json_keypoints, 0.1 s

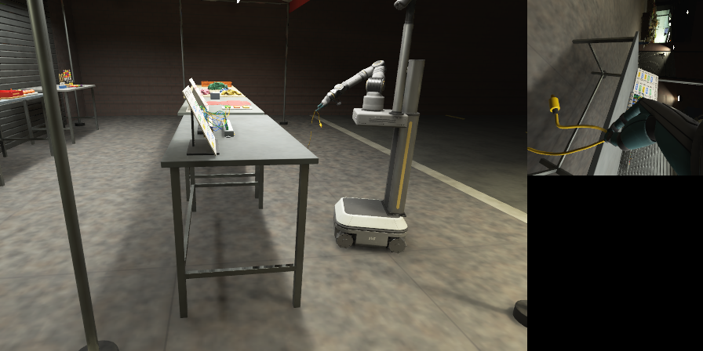R 424 -94 914, 69 -18 -71, 25 97 0, 0, tips 13 36 104, 15 44 106, 5 38 52. Base. Camera 424 2369 1203, 14 -94 -31, -99 -16 2
{"arm": {"points": [341.3, -72.2, 999.1, 421.0, -103.4, 914.4, 426.1, -84.1, 914.4], "thumb": [13.4, 36.2, 104.2], "index": [14.6, 44.0, 105.7], "middle": [5.5, 37.7, 52.5]}, "base": [0.0, 0.0, 0.000]}

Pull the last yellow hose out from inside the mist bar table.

{"arm": {"points": [341.0, -71.8, 999.3, 420.7, -103.1, 914.7, 425.8, -83.7, 914.7], "thumb": [14.3, 52.1, 97.2], "index": [16.9, 26.6, 97.7], "middle": [5.5, 37.2, 52.8]}, "base": [28.3, -37.2, 0.106]}
